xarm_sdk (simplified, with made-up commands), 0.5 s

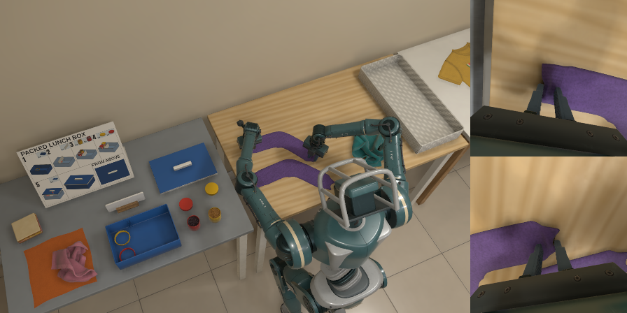R 487 -143 814, 1 0 -100, -86 -51 -1, 24. L 654 128 815, 16 -1 -99, -3 -100 0, 22. Base. Camera -404 607 2601, 49 -19 -85, -38 -93 -1
right.set_servo_cartesian([486.8, -142.8, 814.0, -179.6, -0.2, -59.5])
right.set_gripper_position(184)
left.set_servo_cartesian([653.9, 127.5, 815.2, 179.9, -9.3, -1.8])
left.set_gripper_position(169)
base.move(0.0, 0.0, 0.0)

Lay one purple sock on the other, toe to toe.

right.set_servo_cartesian([488.5, -142.5, 810.1, -179.7, -0.1, -59.4])
right.set_gripper_position(42)
left.set_servo_cartesian([653.9, 126.0, 809.2, 180.3, -8.8, -2.0])
left.set_gripper_position(50)
base.move(0.0, -0.1, 0.0)
